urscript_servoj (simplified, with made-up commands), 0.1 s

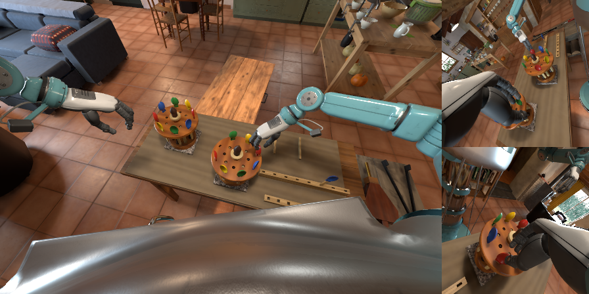R joints 61 57 -83 98 109 -54 -67, 380 -205 276, -2 4 -100, -6 100 4, 19, tips 15 30 125, 21 64 126, 4 64 126. L joints 44 60 -34 112 91 -76 -28, 407 249 425, 0 0 -100, -39 92 0, 28, tips 15 -25 125, 22 -68 126, 4 -68 125. Torso joints 519. Base. Camera 87 -8 781, 52 -7 -85, -13 -99 0
right: servoj([1.0667, 0.9924, -1.4428, 1.7169, 1.8966, -0.9488, -1.1693])
right: rq_move(205)
right: set_thumb([0.015, 0.030, 0.125])
right: set_index([0.021, 0.064, 0.126])
right: set_middle([0.004, 0.064, 0.126])
left: servoj([0.7645, 1.0515, -0.5915, 1.9604, 1.5965, -1.3324, -0.4858])
left: rq_move(181)
left: set_thumb([0.015, -0.025, 0.125])
left: set_index([0.022, -0.068, 0.126])
left: set_middle([0.004, -0.068, 0.125])
set_torso([0.519])
set_base([0.000, 0.000, 0.0000])

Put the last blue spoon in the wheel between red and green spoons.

right: servoj([1.1033, 1.0374, -1.4573, 1.6900, 1.9839, -1.0909, -1.3792])
right: rq_move(189)
right: set_thumb([0.015, 0.027, 0.125])
right: set_index([0.021, 0.066, 0.126])
right: set_middle([0.004, 0.066, 0.126])
left: servoj([0.7621, 1.0514, -0.5925, 1.9611, 1.5945, -1.3303, -0.4860])
left: rq_move(180)
left: set_thumb([0.015, -0.024, 0.125])
left: set_index([0.021, -0.068, 0.126])
set_torso([0.520])
